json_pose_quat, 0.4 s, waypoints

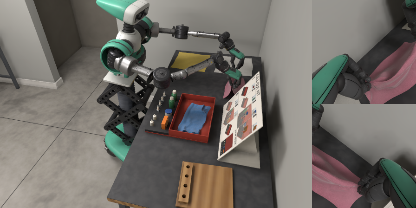R 716 -51 102, 7 10 -99, 99 10 8, 0, tips 15 35 124, 20 48 125, 3 45 125, -13 47 122, -27 49 109. L 726 133 103, 5 -10 -99, -97 25 -7, 0, tips 17 -33 124, 23 -47 124, 5 -45 125, -13 -47 122, -28 -49 110. Base. Camera 645 -1361 975, -24 74 -63, 96 27 -5
{"right": {"position": [0.716, -0.051, 0.102], "rotation": [0.006, -0.668, -0.742, -0.060], "gripper": 0.000, "thumb": [0.015, 0.035, 0.124], "index": [0.020, 0.048, 0.125], "middle": [0.003, 0.045, 0.125], "ring": [-0.013, 0.047, 0.122], "little": [-0.027, 0.049, 0.109]}, "left": {"position": [0.726, 0.133, 0.103], "rotation": [0.013, 0.612, -0.789, 0.055], "gripper": 0.000, "thumb": [0.017, -0.033, 0.124], "index": [0.023, -0.047, 0.124], "middle": [0.005, -0.045, 0.125], "ring": [-0.013, -0.047, 0.122], "little": [-0.028, -0.049, 0.110]}, "base": [0.000, 0.000, 0.000]}

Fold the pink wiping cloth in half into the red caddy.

{"right": {"position": [0.698, -0.052, 0.138], "rotation": [0.012, -0.664, -0.745, -0.053], "thumb": [0.018, 0.061, 0.113], "index": [0.020, 0.034, 0.119], "middle": [0.004, 0.039, 0.121]}, "left": {"position": [0.706, 0.132, 0.140], "rotation": [0.018, 0.613, -0.788, 0.050], "thumb": [0.018, -0.057, 0.115], "index": [0.019, -0.034, 0.118], "middle": [0.005, -0.040, 0.122], "ring": [-0.013, -0.048, 0.122], "little": [-0.028, -0.050, 0.110]}}
